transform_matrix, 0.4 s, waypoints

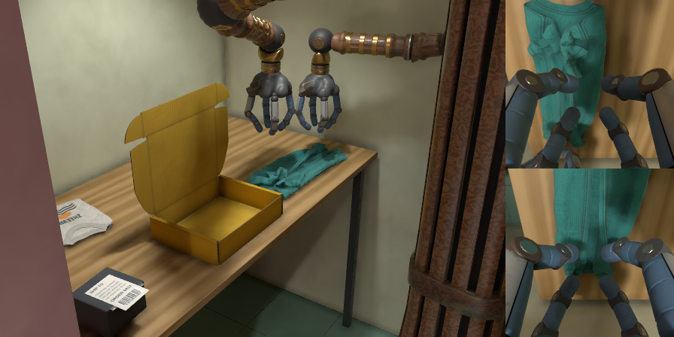R 633 -373 139, 0 0 -100, 82 -57 0, 44, tips 0 -31 179, 32 0 179, 0 32 179, -32 0 179. L 671 -178 178, 0 1 -100, 57 82 1, 44, tips 0 32 179, 32 0 179, 0 -32 179, -32 0 179. Base. Camera -461 1039 829, 64 -64 -43, -71 -70 -1
right matrix: 0.572 0.820 0.001 0.633 0.820 -0.572 0.003 -0.373 0.003 -0.001 -1.000 0.139; gripper: 0.044; thumb: 0.000 -0.031 0.179; index: 0.032 0.000 0.179; middle: 0.000 0.032 0.179; ring: -0.032 0.000 0.179
left matrix: -0.819 0.574 0.004 0.671 0.574 0.819 0.006 -0.178 0.000 0.007 -1.000 0.178; gripper: 0.044; thumb: 0.000 0.032 0.179; index: 0.032 0.000 0.179; middle: 0.000 -0.032 0.179; ring: -0.032 0.000 0.179
base: 0.000 0.000 0.000

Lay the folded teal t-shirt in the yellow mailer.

right matrix: 0.571 0.820 0.049 0.559 0.820 -0.572 0.012 -0.304 0.038 0.033 -0.999 0.134; gripper: 0.045; thumb: 0.000 -0.032 0.179
left matrix: -0.819 0.574 0.004 0.677 0.574 0.819 0.006 -0.152 0.000 0.007 -1.000 0.150; gripper: 0.045; thumb: 0.000 0.033 0.179; index: 0.033 0.000 0.179; middle: 0.000 -0.033 0.179
